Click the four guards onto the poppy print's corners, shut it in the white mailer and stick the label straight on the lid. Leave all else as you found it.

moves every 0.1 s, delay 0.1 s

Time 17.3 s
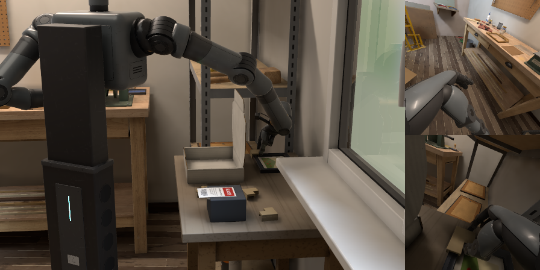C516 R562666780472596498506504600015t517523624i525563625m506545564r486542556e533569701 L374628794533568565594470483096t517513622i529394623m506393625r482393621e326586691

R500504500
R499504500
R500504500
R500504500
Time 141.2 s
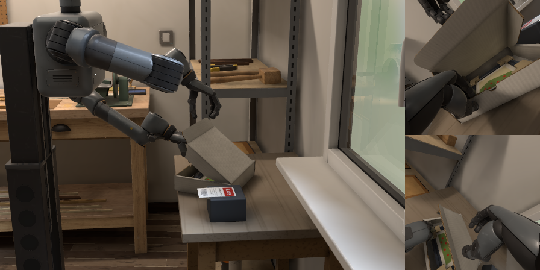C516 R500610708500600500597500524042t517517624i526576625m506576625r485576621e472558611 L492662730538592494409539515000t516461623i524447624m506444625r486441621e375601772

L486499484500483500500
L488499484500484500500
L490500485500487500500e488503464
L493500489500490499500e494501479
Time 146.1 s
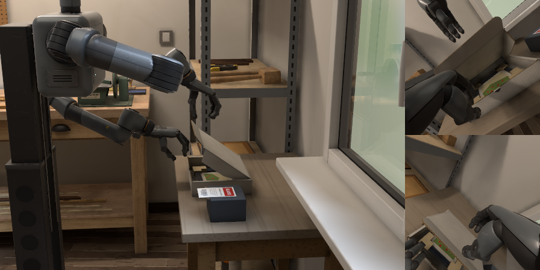C516 R500610708500600500597500524042t517517624i526576625m506576625r485576621e472558611 L477652725539592504409539490027t516475623i525432625m506431625r485431621e355597755

L493495551501503500500
L498493555501505500500
L506492554502507500500
L526492541503512501500e530482560
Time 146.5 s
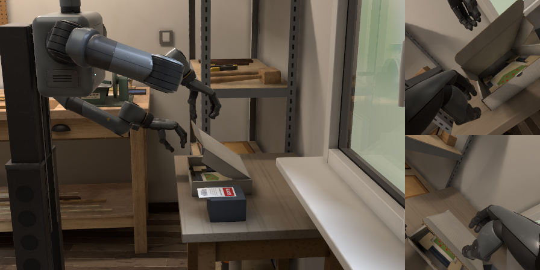C516 R500610708500600500597500524042t517517624i526576625m506576625r485576621e472558611 L476649747539592504408539497027t516475623i525432625m506431625r485431621e354588772

L545492527504515501500e555484568
L557491516504516501500e569484561
L561492508505517501500e574483548
L562492503505518501500e576480536
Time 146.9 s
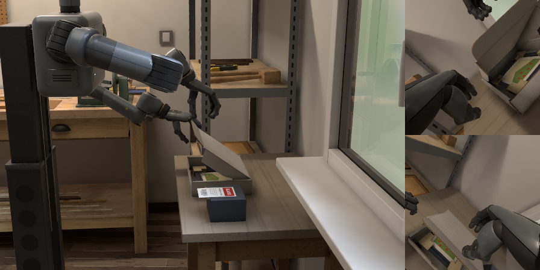C516 R500610708500600500597500524042t517517624i526576625m506576625r485576621e472558611 L496646758539592500410538520027t516475623i525432625m506431625r485431621e382581798

L560493501505518500500e575478524
L556496494505519500500e572478514
L552500486505521501500e571480504
L547504474506523501500e570483494
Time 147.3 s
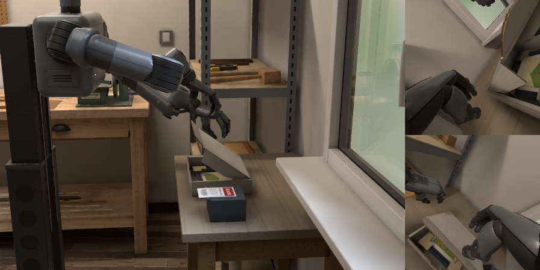C516 R500610708500600500597500524042t517517624i526576625m506576625r485576621e472558611 L523643757538592496419535548027t516475623i525432625m506431625r485431621e415572804

L541508463507525501500
L534512454507525501500
L528513450506525501500
L525514448506525501500
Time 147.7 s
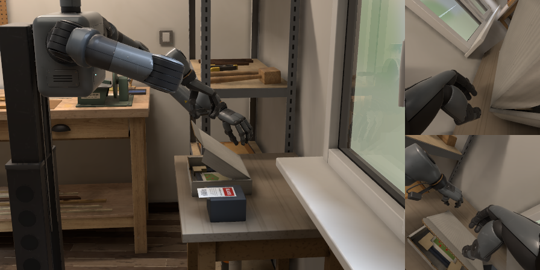C516 R500610708500600500597500524042t517517624i526576625m506576625r485576621e472558611 L540648740534594492442528577027t516475623i525432625m506431625r485431621e443568794

L524515449506524501500
L521518455506522501500
L516522463505518500500
L508523476503511500500
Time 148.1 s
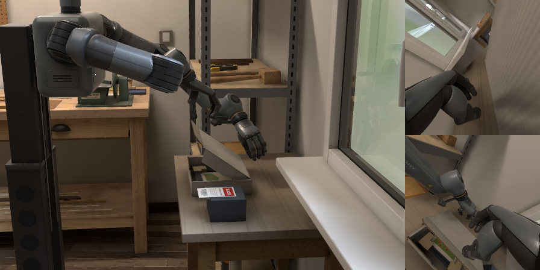C516 R500610708500600500597500524042t517517624i526576625m506576625r485576621e472558611 L549655719530595489473519594027t516475623i525432625m506431625r485431621e461572771

L499523491
L492518499
L488512501
L487506500
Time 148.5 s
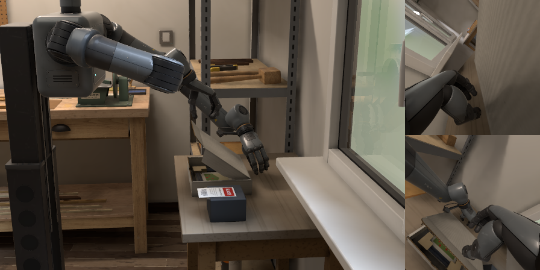C516 R500610708500600500597500524042t517517624i526576625m506576625r485576621e472558611 L548664714529595489479518596027t516475623i525432625m506431625r485431621e461577766

L488502500
L492499500
hold
L499500499
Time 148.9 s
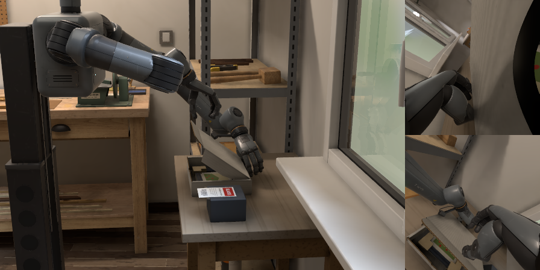C516 R500610708500600500597500524042t517517624i526576625m506576625r485576621e472558611 L544665715529595489479518596027t516475623i525432625m506431625r485431621e459576770

Lt501500501
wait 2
R503509502500499500500 Lt502500500
R508519504
R510524504500498500500
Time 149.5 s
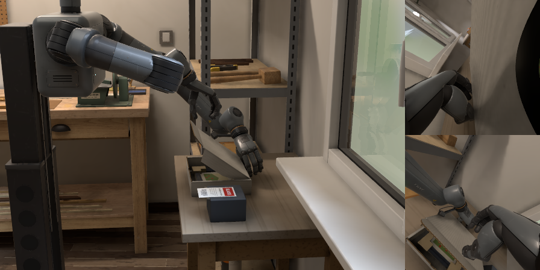C516 R501613709500600500597500524042t517517624i526576625m506576625r485576621e472560612 L544665714529595489479518596027t517475624i525432625m506431625r485431621e459576770

R509524504
R501521503501498500500
R493516501e498506500
R489514499e498505500
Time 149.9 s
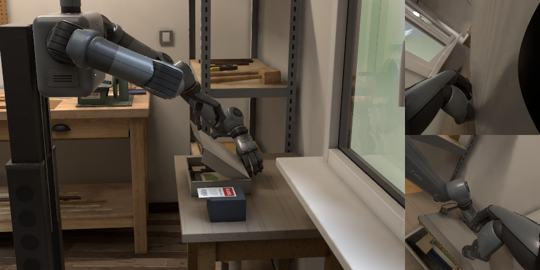C516 R503622710500600500596500527042t517517624i526576625m506576625r485576621e471564613 L544665714529595489479518596027t517475624i525432625m506431625r485431621e459576770

R489513499
R489514499 Lt501499500
R489514499 Lt500499499
R490514499
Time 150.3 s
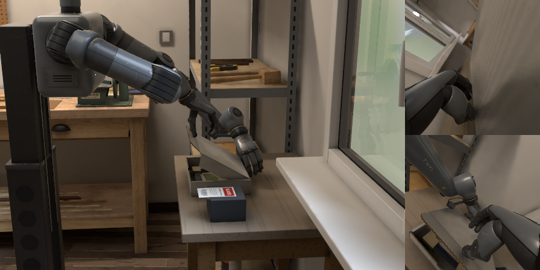C516 R499628710500600500596500527042t517518624i526576625m506576625r485576621e469567613 L544665714529595489479518596027t517475624i525432625m506431625r485431621e459576770

R491512499t500500499
R494507499
Rt500499499
R500500500
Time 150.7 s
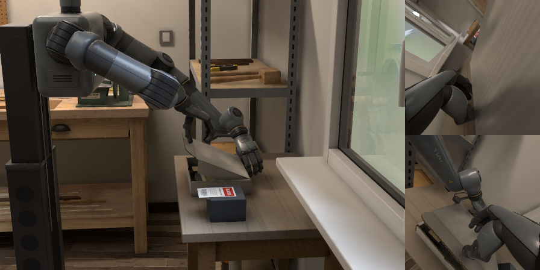C516 R496633710500600500596500527041t517519623i526576625m506576625r485576621e468569612 L544665714529595489479518596026t517474623i525432625m506431625r485431621e459576770

Rt500498500
Lt500501501
hold
Rt500499501
hold
Rt500499501
Lt501500500
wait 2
R495508499
